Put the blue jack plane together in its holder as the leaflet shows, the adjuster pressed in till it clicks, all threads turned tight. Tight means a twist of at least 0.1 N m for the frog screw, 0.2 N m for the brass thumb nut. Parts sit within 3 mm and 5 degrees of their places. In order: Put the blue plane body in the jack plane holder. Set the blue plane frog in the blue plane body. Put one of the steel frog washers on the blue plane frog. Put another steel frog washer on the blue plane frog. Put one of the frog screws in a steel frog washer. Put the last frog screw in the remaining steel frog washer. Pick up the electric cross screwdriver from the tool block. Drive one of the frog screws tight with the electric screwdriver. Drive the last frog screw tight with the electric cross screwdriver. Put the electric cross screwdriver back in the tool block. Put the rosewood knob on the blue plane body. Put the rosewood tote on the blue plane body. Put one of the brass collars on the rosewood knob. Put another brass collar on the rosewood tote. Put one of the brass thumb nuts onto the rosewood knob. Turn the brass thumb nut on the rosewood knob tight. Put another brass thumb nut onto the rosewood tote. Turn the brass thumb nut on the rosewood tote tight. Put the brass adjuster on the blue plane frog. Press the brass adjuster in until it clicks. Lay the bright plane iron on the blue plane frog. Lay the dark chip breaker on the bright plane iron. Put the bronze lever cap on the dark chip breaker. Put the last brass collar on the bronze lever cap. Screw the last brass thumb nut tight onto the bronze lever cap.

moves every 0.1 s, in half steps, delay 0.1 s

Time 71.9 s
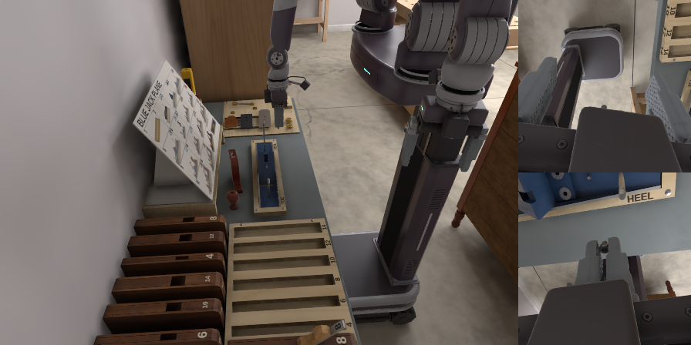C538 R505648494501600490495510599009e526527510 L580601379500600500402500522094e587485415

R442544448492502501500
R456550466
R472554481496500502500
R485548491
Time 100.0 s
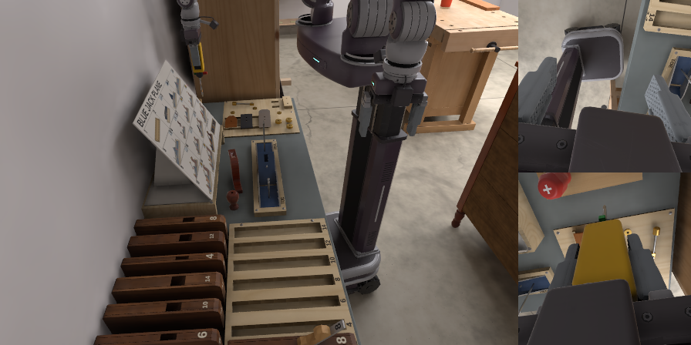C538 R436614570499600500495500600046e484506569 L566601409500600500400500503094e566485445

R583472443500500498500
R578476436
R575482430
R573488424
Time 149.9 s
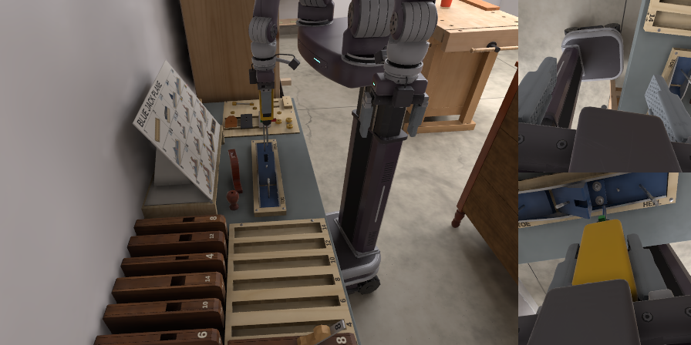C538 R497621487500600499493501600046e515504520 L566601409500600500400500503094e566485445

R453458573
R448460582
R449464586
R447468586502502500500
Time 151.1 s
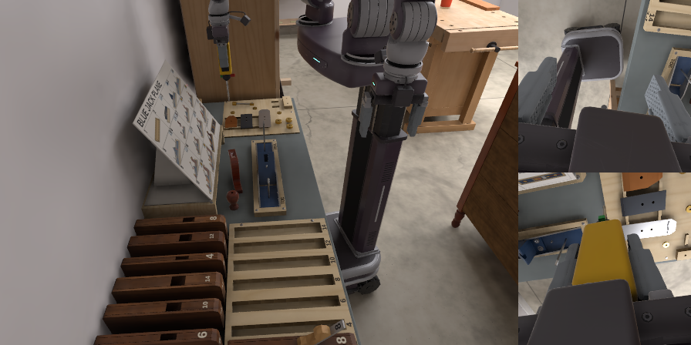C538 R459606542500600499495501600046e501494556 L566601409500600500400500503094e566485444

R432502581
R428504580
R424510578502502500500
R423514572
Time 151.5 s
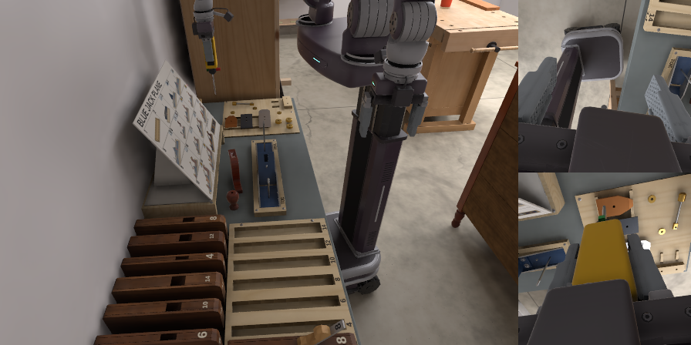C538 R445607557501600499495501600046e494498562 L566601409500600500400500503094e566485444

R421520569
R420524563
R421530554
R428534546
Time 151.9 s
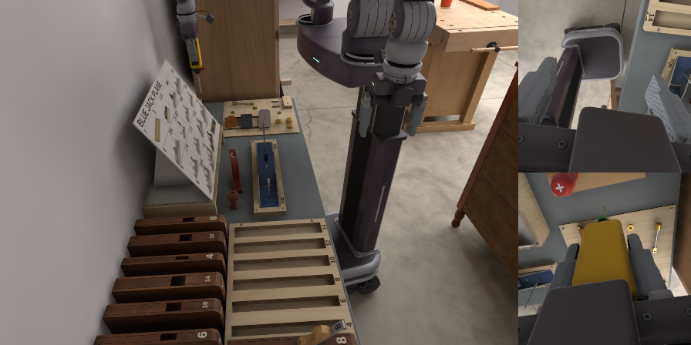C538 R425613573502600499496501600046e479512571 L566601409500600500400500503094e566485445

R443534532
R460532520
R479528508
R494526503
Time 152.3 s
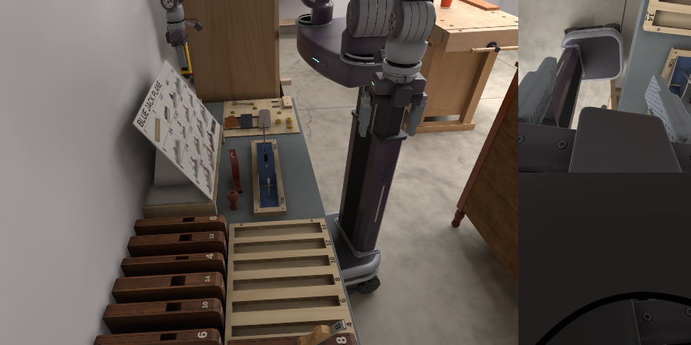C538 R416620578502600500496500600046e473522574 L566601409500600500400500503094e567485445

R500514500
hold
R502498500
hold
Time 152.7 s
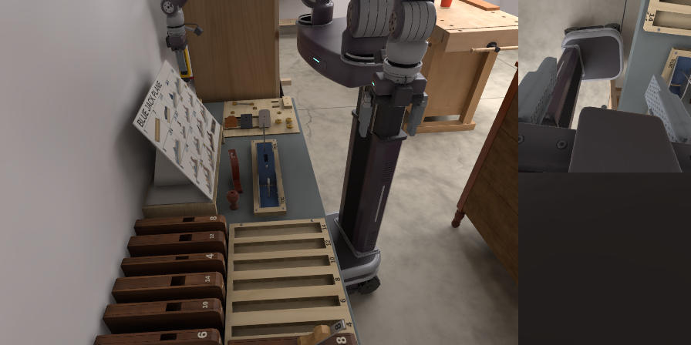C538 R415623578501600500496500600046e472525574 L566601409500600500400500503094e567485445

hold
hold
R504494500
R504494498
hold
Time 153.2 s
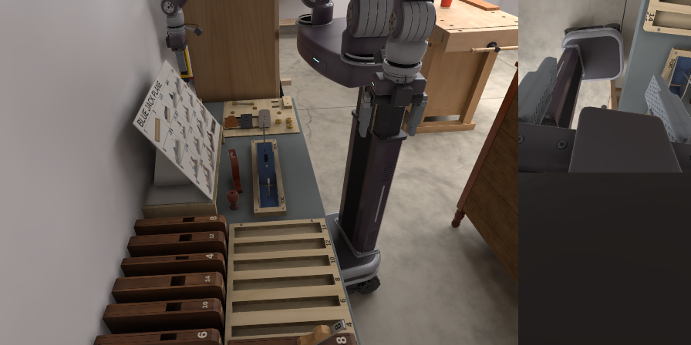C538 R415623578501600500496500600046e472525574 L566601409500600500400500503094e567485445

hold
hold
R504500500
R506504501
R506506501
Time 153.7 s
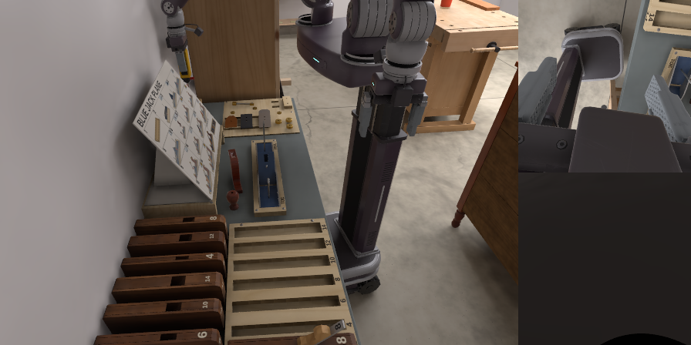C538 R416624578501600500496500600046e472525574 L566601409500600500400500503094e567485445

R506506499
R506506499
R504506502
R502506502
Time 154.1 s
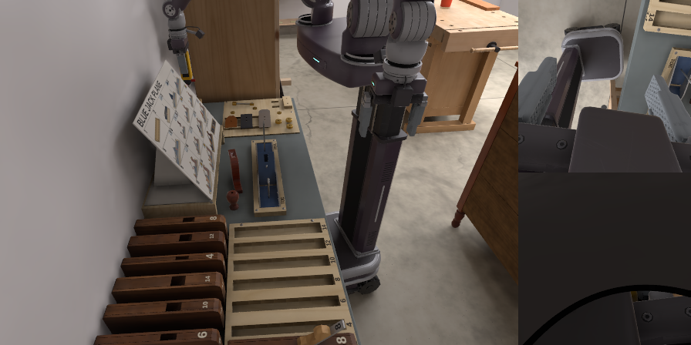C538 R416626578501600500496500600046e471526574 L566601409500600500400500503094e567485445

R502504500
R502504500
R502506500
R502506500
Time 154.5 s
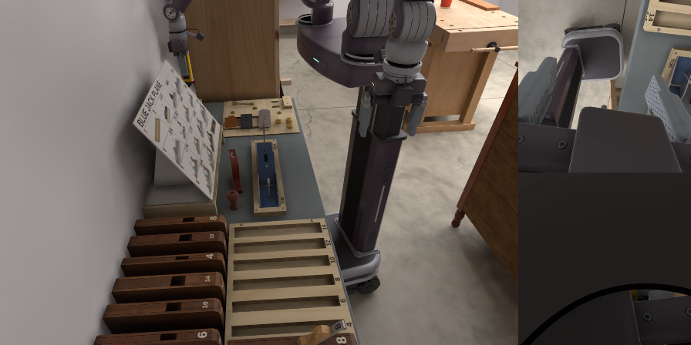C538 R416628578501600500496500600046e471528574 L566601409500600500400500503094e567485445

R502506500
R502504500
hold
hold
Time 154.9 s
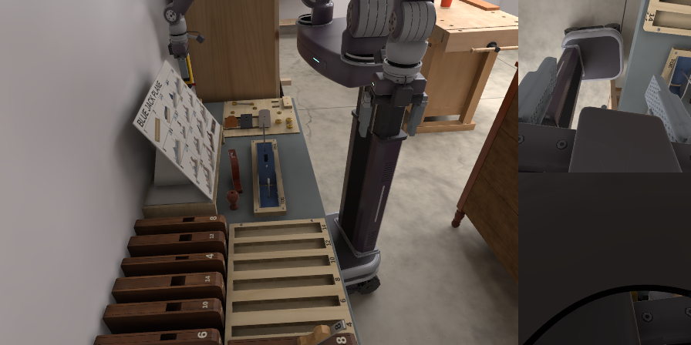C538 R416630578501600500496500600046e470529574 L566601409500600500400500503094e567485445

R502510500
R502526500
R502538500
R502540502
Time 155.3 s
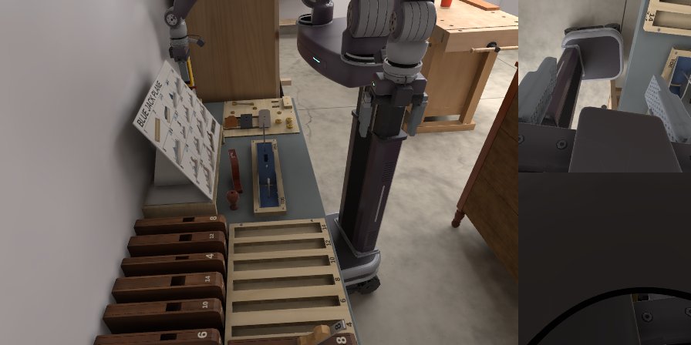C538 R416635578501600500496500600046e470532574 L566601409500600500400500503094e567485445

R502532500
R504522500
R504514500
R502510500
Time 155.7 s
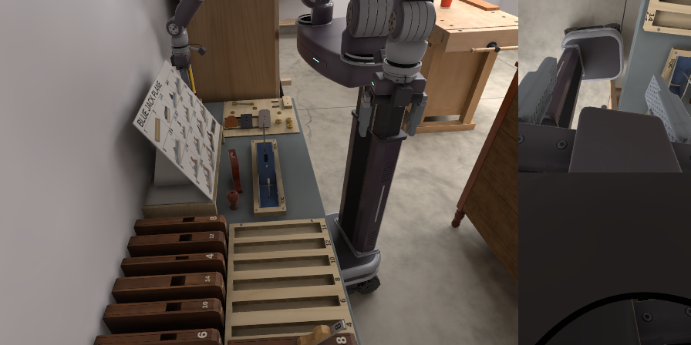C538 R416642578501600500496500600046e468538574 L566601409500600500400500503094e567485445

R502504500
hold
R502496500
hold
R502498500500500500516
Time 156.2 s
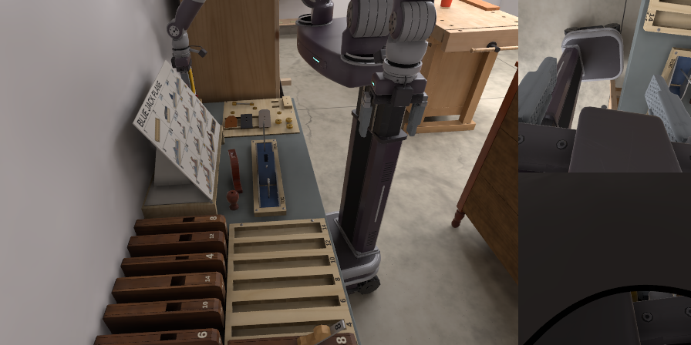C538 R416643578501600500496500600046e468539574 L566601409500600500400500503094e567485445

hold
hold
hold
R502496502
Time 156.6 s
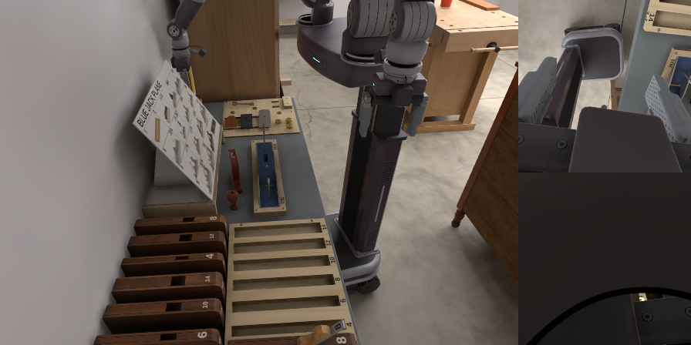C538 R416643578501600500496500600062e468539574 L566601409500600500400500503094e567485445

R502478502
R502458500
R502446500
R502440500
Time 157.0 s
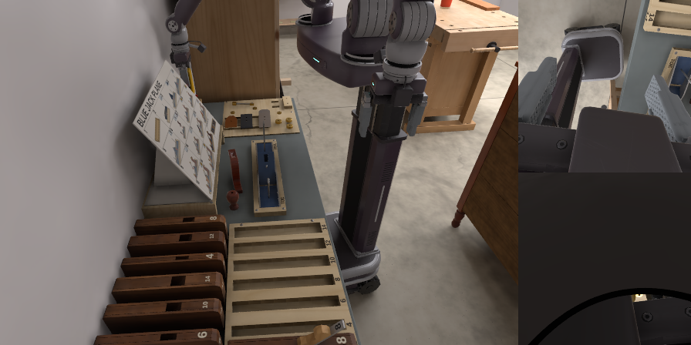C538 R416637578501600500496500600062e469536574 L566601409500600500400500503094e566485445

R502440502
R504444502
R508454497
R515464492
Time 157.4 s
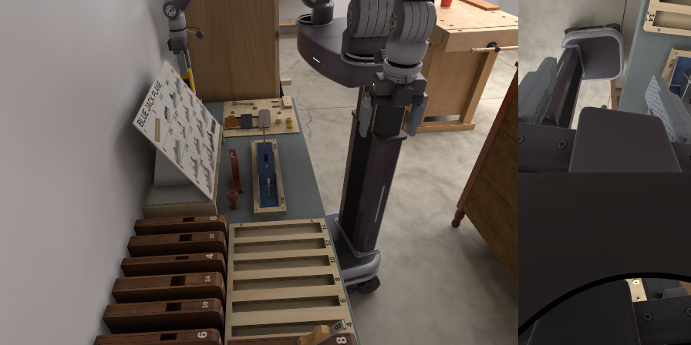C538 R417625578500600500496500600062e471526574 L566601409500600500400500503094e566485445

R532466479
R546466463
R553470444
R555474426
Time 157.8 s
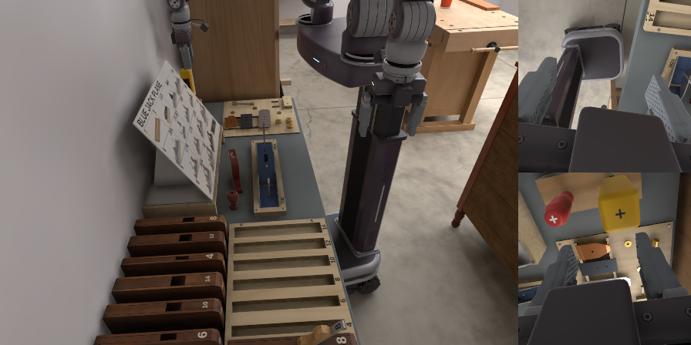C538 R425617569500600500496500600062e478514569 L566601409500600500400500503094e566485445

R547482415
R537492408
R526502403
R518508402498500500500
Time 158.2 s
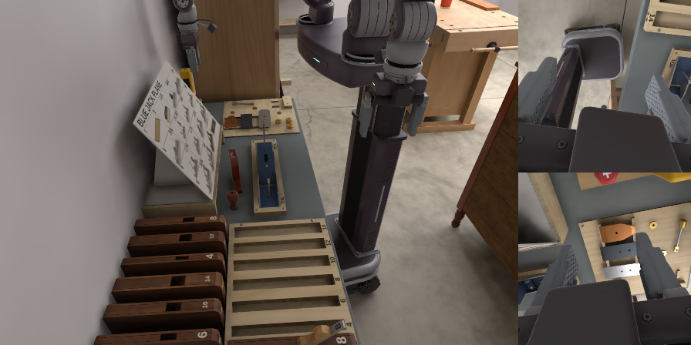C538 R434615549500600501496499600062e483509558 L566601409500600500400500503094e566485445

R514512402
R512516402
R510518402
R510518404
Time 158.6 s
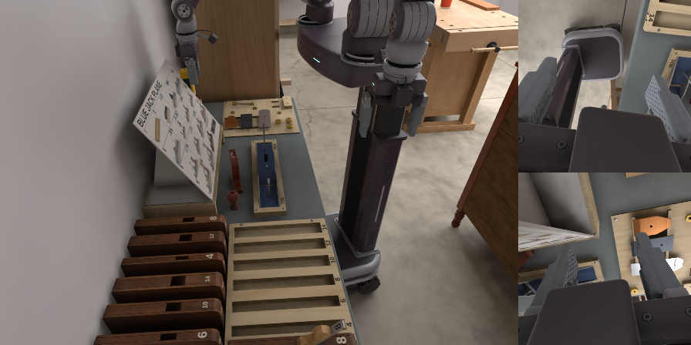C538 R436618527500600501496499600062e483513545 L566601409500600500400500503094e566485445

R512518402
R516516402
R522514405
R527514407
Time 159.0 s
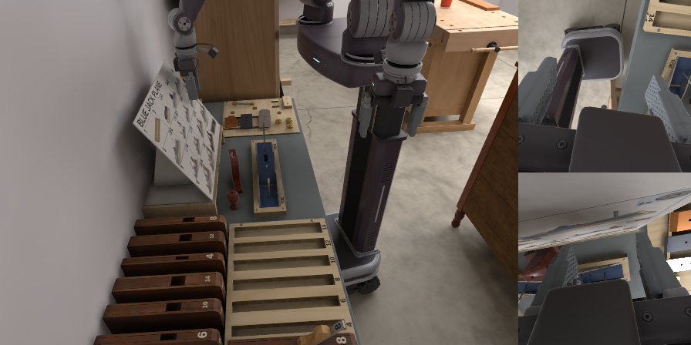C538 R440622505500600501496499600062e484519533 L566601409500600500400500503094e566485445

R527510415
R528506425
R522502443
R514500462
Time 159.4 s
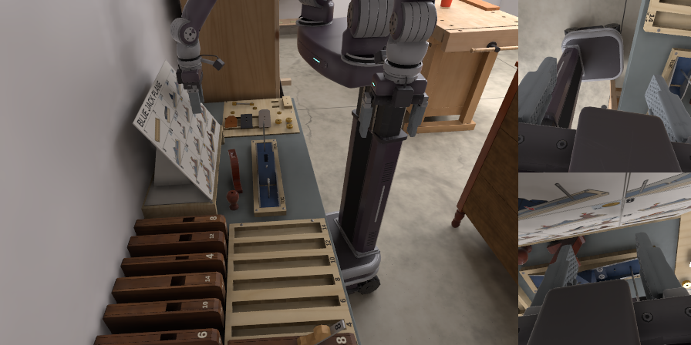C538 R445624488500600500496500600062e488523523 L566601409500600500400500503094e566485445

R508500481
hold
hold
hold
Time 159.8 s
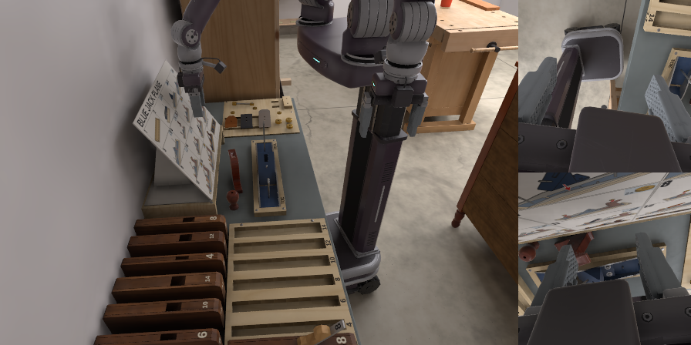C538 R446624485500600500496500600062e488524522 L566601409500600500400500503094e566485445

hold
hold
R500498504
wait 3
B501504500
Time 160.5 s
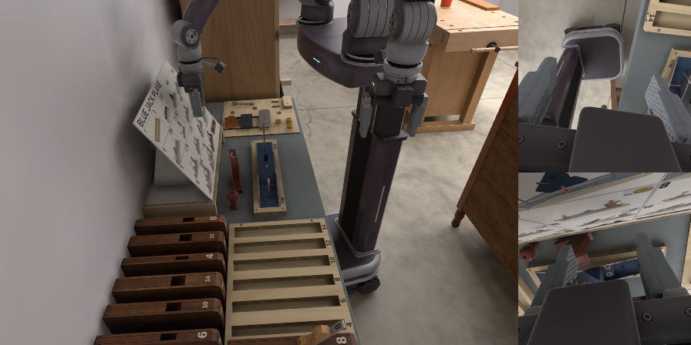C538 R446624485500600500496500600062e488524522 L566601409500600500400500503094e566485445

B504515500
B507529500
B509540501
B510545501
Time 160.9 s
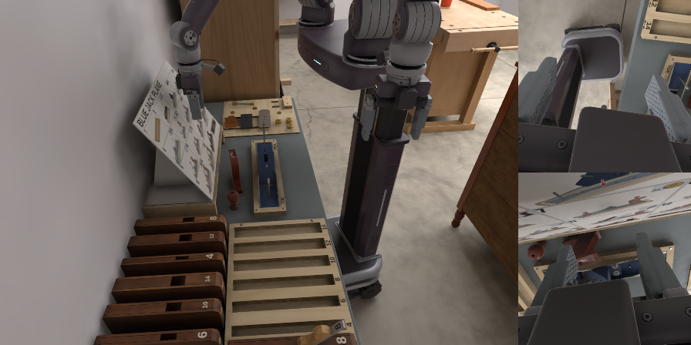C538 R446624475500600499496501600062e488524510 L566601398500600499400500503094e567485433

R503500492 B511545501
B509538501
B506525500
B503511500
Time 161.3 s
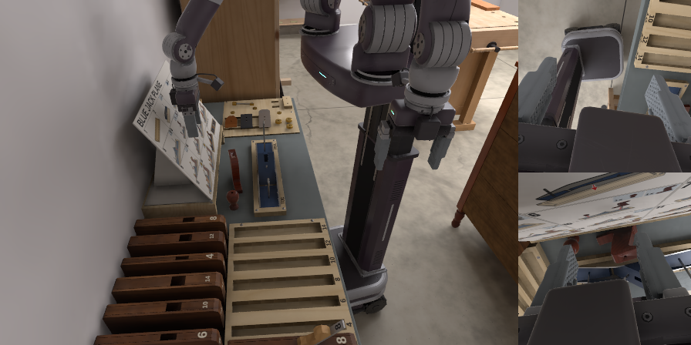C538 R447624455500600500495500600062e489524494 L567602378500600501400500503094e567484417

hold
hold
hold
hold
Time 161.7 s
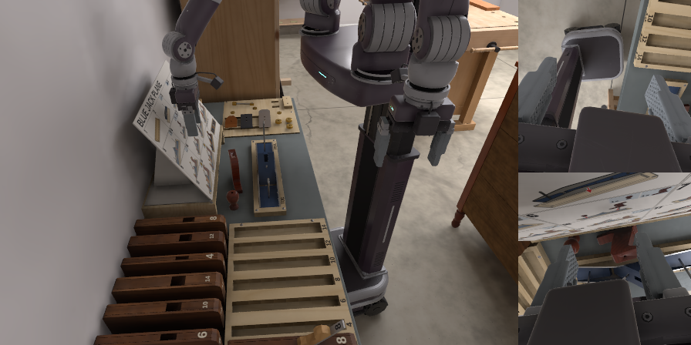C538 R447624458500600499496501600062e488524493 L567601381500600500400500503094e567484416

hold
hold
hold
hold
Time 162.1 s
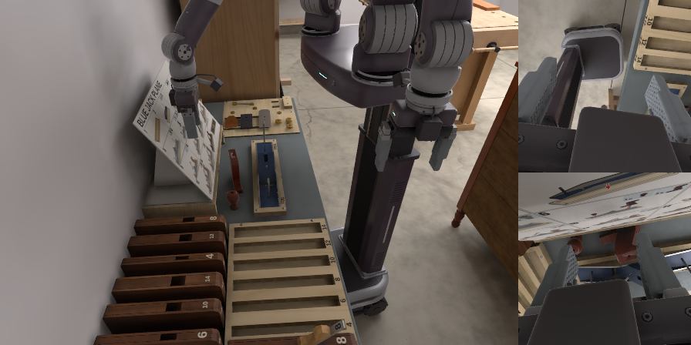C538 R447624456500600500495500600062e489524493 L567602379500600500400500503094e567485416

hold
R511512493500500500490
R524530479
R535544472
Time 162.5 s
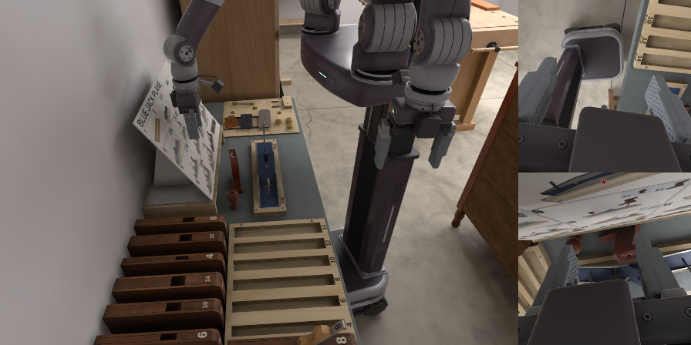C538 R449626455500600500495500600052e489525492 L567601380500600500400500503094e567485416

R545552469
R557560466
R561562466
R558566462
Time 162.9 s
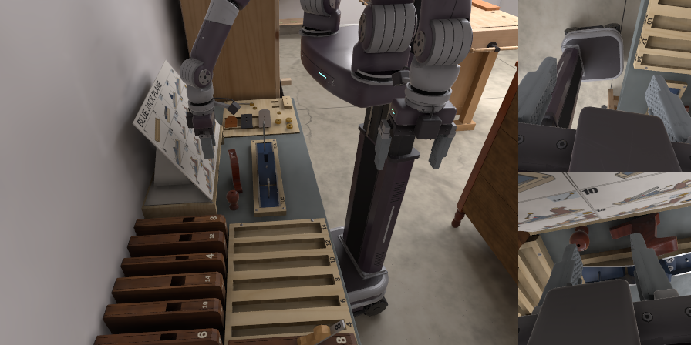C538 R459639447500600500495500600052e492532485 L567601380500600500400500503094e567485416

R550568459
R538568460
R528562463
R519548472
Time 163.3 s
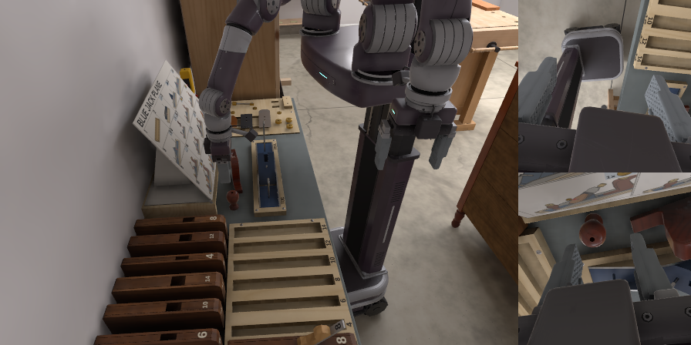C538 R470656437500600501495499600052e497548476 L567601379500600500400500503094e567485416

R512530483
R507514493
hold
hold
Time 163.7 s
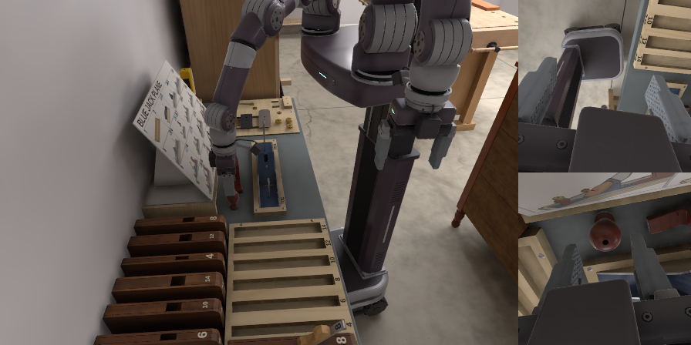C538 R472661434500600500495500600052e498553475 L567601380500600500400500503094e567485416

hold
R500516502
R500536502500500502500
R500544502
R502544502
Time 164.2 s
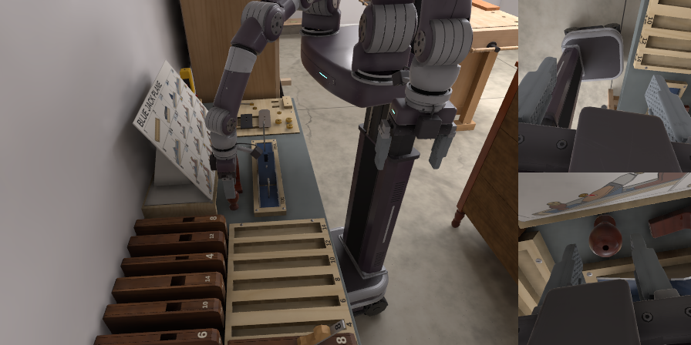C538 R471665434500600500495500600052e498557475 L567601380500600500400500503094e567485416

R502538504
R502528504
R500512502
hold
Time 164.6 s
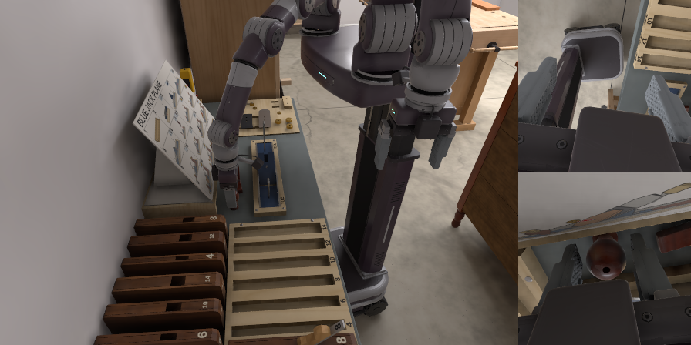C538 R472674434500600500495500600052e499567475 L567601380500600500400500503094e567485416

hold
hold
R502498502500500500491
hold
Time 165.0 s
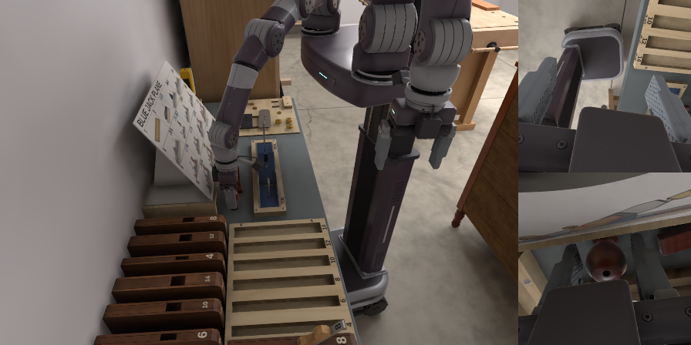C538 R472674434500600500495500600043e499567475 L567601380500600500400500503094e567485416

R500498502500500500491
hold
R502498504500500500491
R502498504
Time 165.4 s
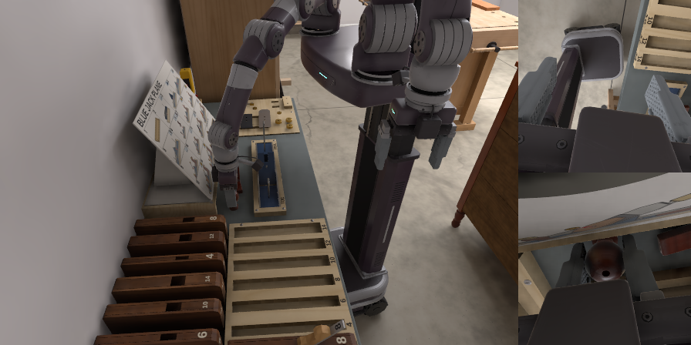C538 R471674434500600500495500600037e499567475 L567601380500600500400500503094e567485416

hold
hold
R502478502
R506456503
R521442512
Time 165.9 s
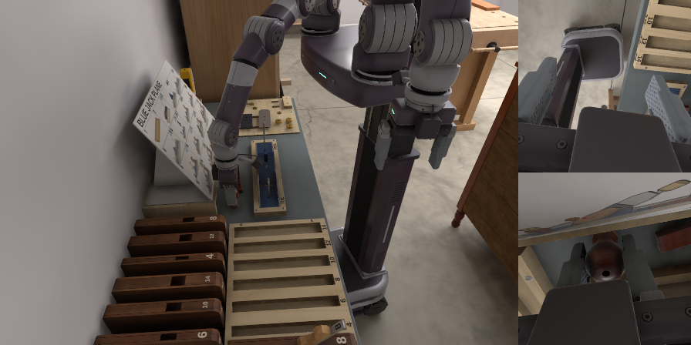C538 R472669434499600500495500600036e499561475 L567601380500600500400500503094e567485416

R536436520
R550438521
R562446518
R570450513
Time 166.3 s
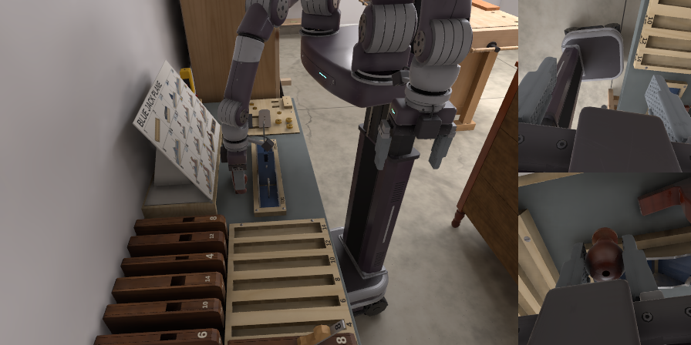C538 R482657438499600500495500600036e504543474 L567601380500600500400500503094e567485416

R569452509
R557458506
R537470506
R519484506
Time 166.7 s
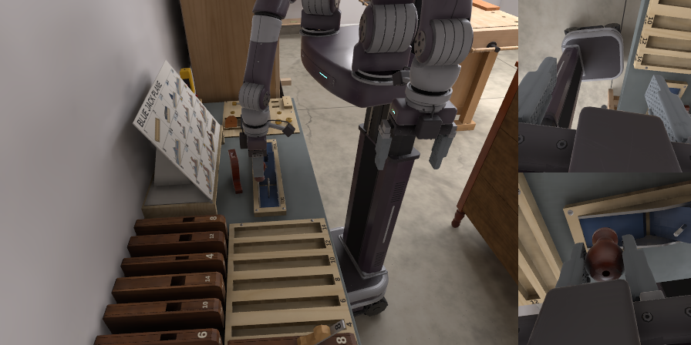C538 R494648439499600500495500600036e511532474 L567601380500600500400500503094e567485416

R506494503
hold
R500498502
hold
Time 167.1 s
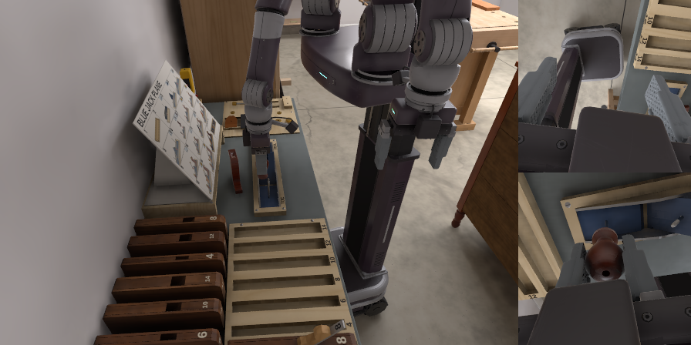C538 R495648439500600500495500600036e511532474 L567601380500600500400500503094e567485416

R506498503
R510500503
R510502503
R510502503
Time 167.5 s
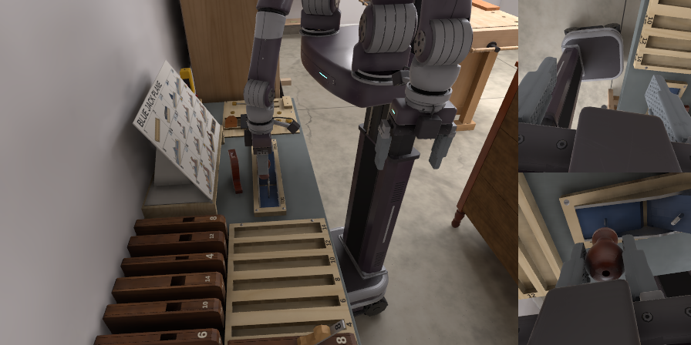C538 R496648439500600500495500600036e512532474 L567601380500600500400500503094e567485416

R510502503
R510500503
R511502505
R508504503
